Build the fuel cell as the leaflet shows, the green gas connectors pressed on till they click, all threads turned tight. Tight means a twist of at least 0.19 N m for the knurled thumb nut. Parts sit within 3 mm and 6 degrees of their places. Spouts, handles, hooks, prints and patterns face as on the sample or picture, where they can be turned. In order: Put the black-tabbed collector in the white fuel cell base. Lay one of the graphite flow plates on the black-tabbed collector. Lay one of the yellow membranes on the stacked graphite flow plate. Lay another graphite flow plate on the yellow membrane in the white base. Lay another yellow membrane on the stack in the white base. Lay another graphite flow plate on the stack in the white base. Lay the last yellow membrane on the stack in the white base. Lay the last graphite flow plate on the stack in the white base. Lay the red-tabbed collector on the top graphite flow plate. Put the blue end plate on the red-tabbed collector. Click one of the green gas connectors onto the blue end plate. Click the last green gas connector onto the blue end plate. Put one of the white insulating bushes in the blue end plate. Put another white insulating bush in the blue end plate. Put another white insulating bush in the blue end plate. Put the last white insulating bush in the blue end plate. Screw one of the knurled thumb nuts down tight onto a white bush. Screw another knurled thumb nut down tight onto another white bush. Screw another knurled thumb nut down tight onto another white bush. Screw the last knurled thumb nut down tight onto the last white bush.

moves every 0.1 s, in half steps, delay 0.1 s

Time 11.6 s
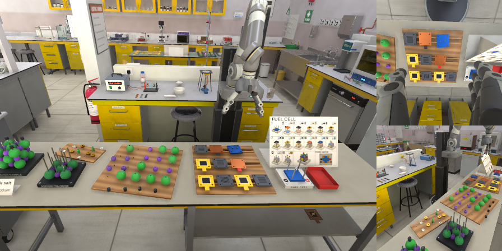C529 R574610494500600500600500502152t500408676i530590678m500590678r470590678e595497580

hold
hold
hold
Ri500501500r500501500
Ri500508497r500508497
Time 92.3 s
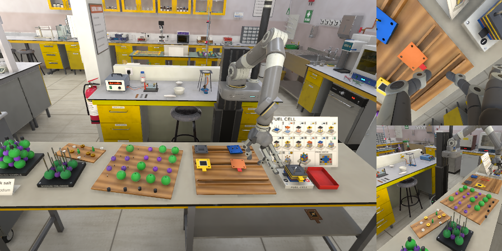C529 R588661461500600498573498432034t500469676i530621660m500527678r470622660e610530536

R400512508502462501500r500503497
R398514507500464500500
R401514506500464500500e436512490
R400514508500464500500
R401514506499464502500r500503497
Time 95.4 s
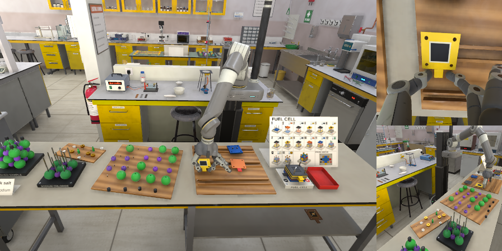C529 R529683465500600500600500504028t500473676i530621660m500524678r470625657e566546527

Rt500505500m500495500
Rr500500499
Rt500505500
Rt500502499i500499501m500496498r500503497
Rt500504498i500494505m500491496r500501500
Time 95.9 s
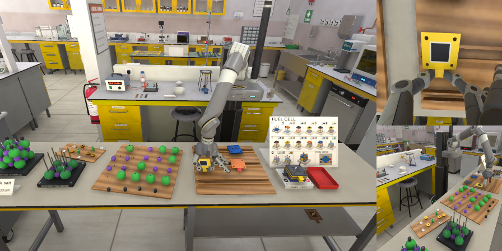C529 R529683465500600500600500504019t500478676i530624657m500520679r470620661e566546527

Ri500493506r500496503
Rt500506498i500492506m500490497r500493505
R500494500i500492506m500491498r500492506
R500488500i500492506r500492505
R500484500i500492505r500492505
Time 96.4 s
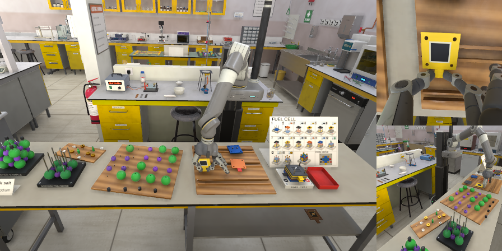C529 R529682465500600500600500504017t500478676i530616664m500518678r470614666e566546527

R500482500i500492505r500492505
R504474498i500492505r500492505
R512464497i500492505r500492504
R531460495503500500500i500492505
R550460492
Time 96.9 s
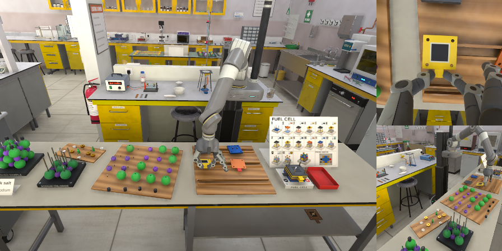C529 R530676465500600500600500504017t500478676i530604672m500518678r470602673e568542529

R564468488503500500500r500496502
R572474486
R578478485503500500500e552486501
R583476485e554488500
R590476482503500500500
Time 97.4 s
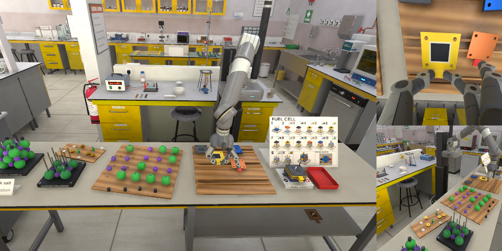C529 R548667462500600502600500504017t500478676i530598675m500518678r470596676e579536531

R595476483503500500500
R599480481503500500500
R601484480503500500500
R604486480504500498500
R604486480e553508499
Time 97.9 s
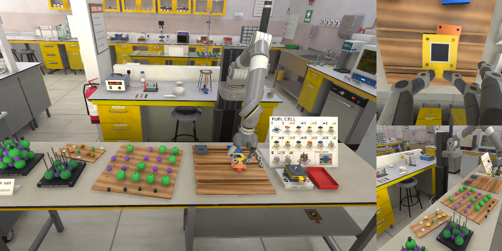C529 R575661457500600504600500504017t500478676i530598676m500518678r470595676e594534531

R603486482503500500500
R603484482
R601484480503500500500
R601486480
R604488480503500500500
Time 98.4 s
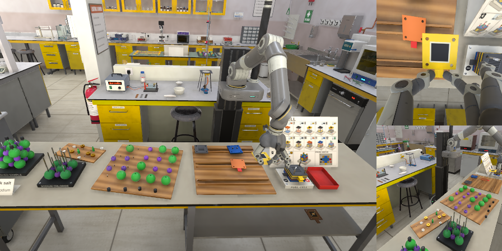C529 R604657451501600507600499504017t500478676i530598676m500518678r470595676e607537531

R601486480
R599488481501498498500e544530495
R593492482502498497500e542536494
R578504485e533538489
R560514490
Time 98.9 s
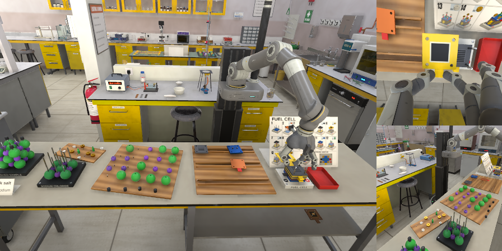C529 R632654446501600509600498505017t500478676i530598676m500518678r470595676e620545529

R543514492500500500500
R532510494
R525508496501500498500
R521502495
R515504496
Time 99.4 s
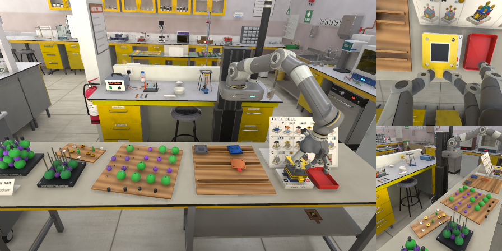C529 R644657444501599510600498505017t500478676i530598676m500518678r470595676e624553527

R510506497
R503506500
R500504500
R500502500
hold
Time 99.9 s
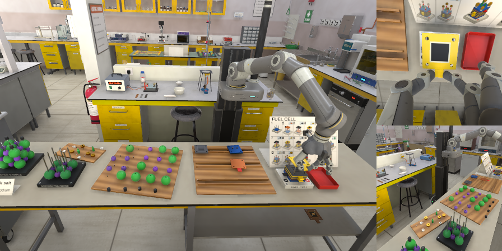C529 R646658443502599510600498505017t500478676i530598676m500518678r470595676e625555527

hold
hold
R500500500500502500500
hold
R500504500500502500500
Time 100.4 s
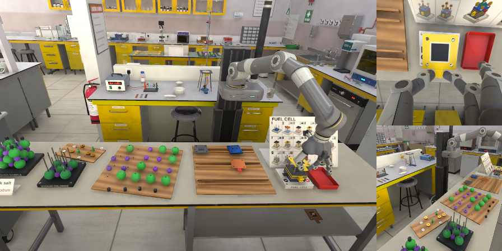C529 R647658443502599510600498504017t500478676i530598676m500518678r470595676e625555527

R499506502
R499510502
R500510500
R500512500
R500510500
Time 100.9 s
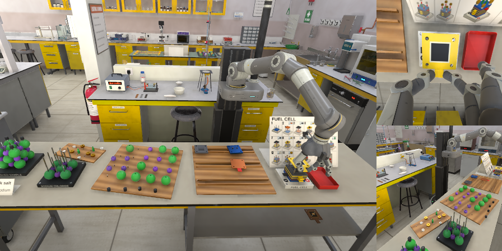C529 R647660443502599510600498503017t500478676i530598676m500518678r470595676e625556526

R500508500
R500506500
hold
hold
hold
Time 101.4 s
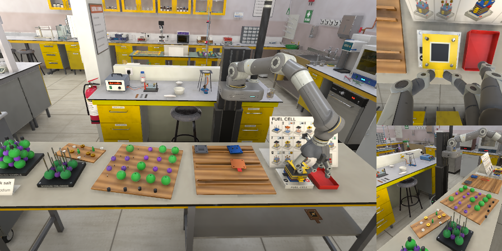C529 R647662443502599510600498503017t500478676i530598676m500518678r470595676e625557526

R500504500
R499510502
R499514502
R499516502
R500518500
